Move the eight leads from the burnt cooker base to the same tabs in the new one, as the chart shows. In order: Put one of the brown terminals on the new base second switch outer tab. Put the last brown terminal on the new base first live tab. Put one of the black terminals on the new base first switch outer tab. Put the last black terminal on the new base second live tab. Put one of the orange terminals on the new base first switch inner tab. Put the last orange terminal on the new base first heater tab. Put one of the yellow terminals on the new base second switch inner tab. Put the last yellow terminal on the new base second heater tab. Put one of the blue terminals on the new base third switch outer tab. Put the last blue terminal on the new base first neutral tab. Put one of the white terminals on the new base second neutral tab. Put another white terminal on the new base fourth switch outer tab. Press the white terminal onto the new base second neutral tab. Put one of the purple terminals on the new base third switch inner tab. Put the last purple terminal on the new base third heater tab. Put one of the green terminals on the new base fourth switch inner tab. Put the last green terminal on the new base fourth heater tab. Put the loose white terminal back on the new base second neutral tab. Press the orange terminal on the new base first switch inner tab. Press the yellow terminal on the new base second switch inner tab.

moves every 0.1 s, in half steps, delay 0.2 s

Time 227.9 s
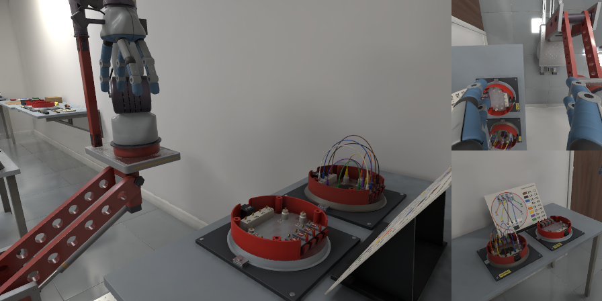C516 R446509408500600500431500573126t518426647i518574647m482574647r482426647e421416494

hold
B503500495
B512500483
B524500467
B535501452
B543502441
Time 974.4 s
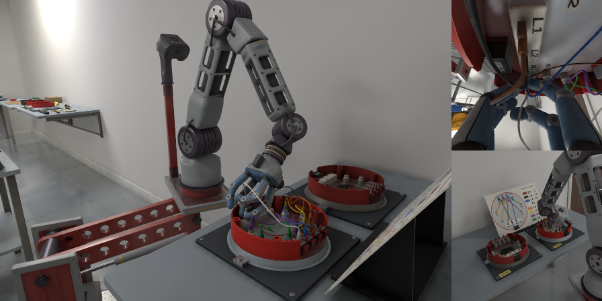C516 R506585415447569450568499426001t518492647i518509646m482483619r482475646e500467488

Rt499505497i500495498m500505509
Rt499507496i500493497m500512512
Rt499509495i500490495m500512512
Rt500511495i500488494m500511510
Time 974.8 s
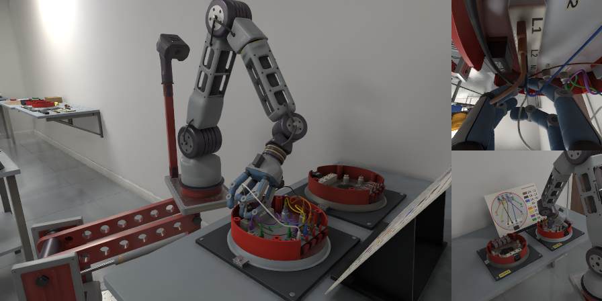C516 R507585415447569450568499426002t518491646i518509647m482485623r482475646e500467488

Rt501512495i500485493m500507508
Rt502513495i500482492m500505507
Rt502514494i500480491m500505506
Rt502515494m500505506
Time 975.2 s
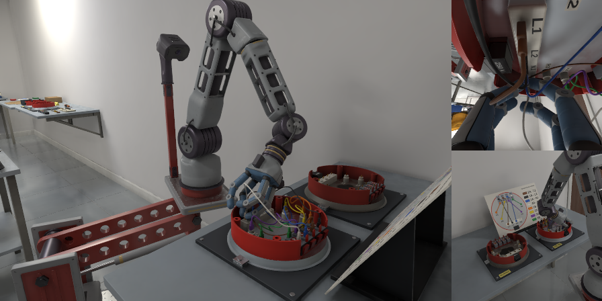C516 R506586415447569450568499426001t518493646i518509646m482498636r482475646e501467488

hold
hold
hold
Rt499501499i500496499m500505504r500508501
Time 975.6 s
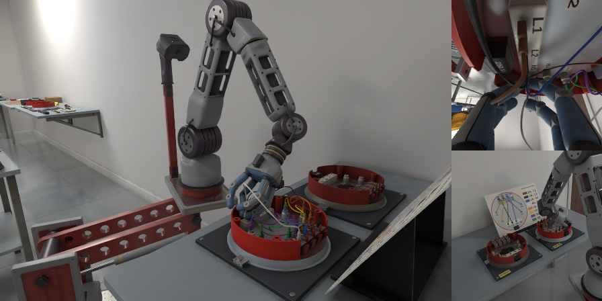C516 R506585415447569450568499426000t519493647i518509646m482503643r482475646e500467488

Rt498502498i500493498r500513501
Rt498503496i500490496r500513500
Rt499506495i500487495r500511499
Rt500508495i500485493r500507499
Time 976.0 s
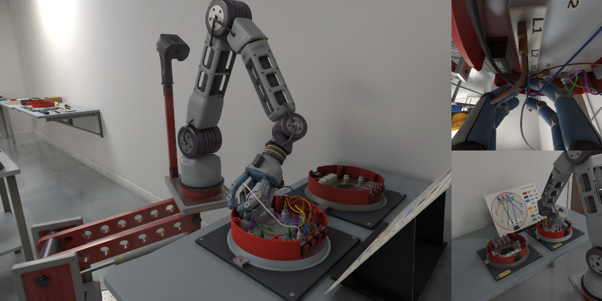C516 R507586415447569450568499426002t518491647i518509647m482507646r482483647e501467488

Rt501510496i500483492
Rt502513497i500481491
hold
hold
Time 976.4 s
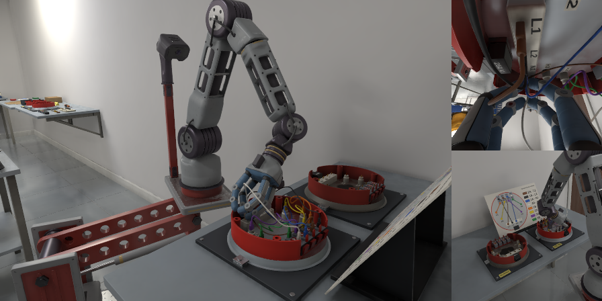C516 R507586415447569450568499426001t518492645i518508646m482508647r482492646e501467487

Rt500503498i500496499
Rt500504497i500494498
Rt500506495i500492496
Rt500509495i500489495
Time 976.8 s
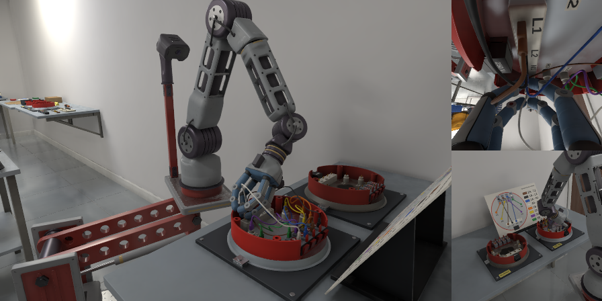C516 R506586415447569450568499426002t518492647i518509647m482508647r482492646e500467488

Rt500499500i500499500m500497500r500502500
Rt500498501i500500501m500495500r500504500
Rr500505500
Ri500499500m500494500r500505500
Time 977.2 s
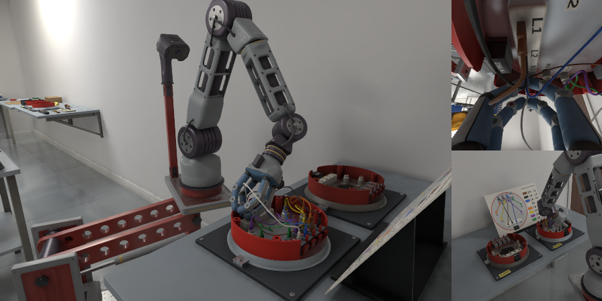C516 R506586415447569450568499426003t518491646i518510647m482507647r482492646e501467488

Ri500499499m500494499r500506499
Rt500505498i500491496m500491496r500509496
Rt500520490i500469483m500470480r500530481
Rt500532479i500455465m500455461r500545462
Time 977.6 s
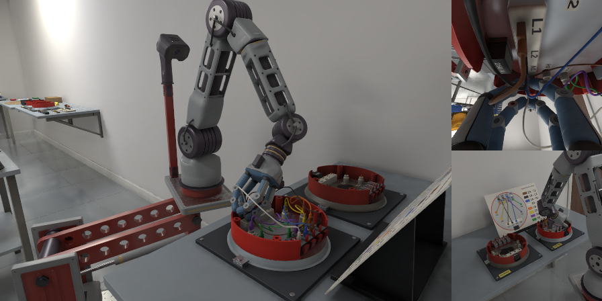C516 R506586415447569450568499426005t518490646i518510647m482506648r482493648e501467487

Rt500536473i500451455m500451451r500550452
Ri500452456m500451452r500549453
Rt500535474i500452457m500452453
hold
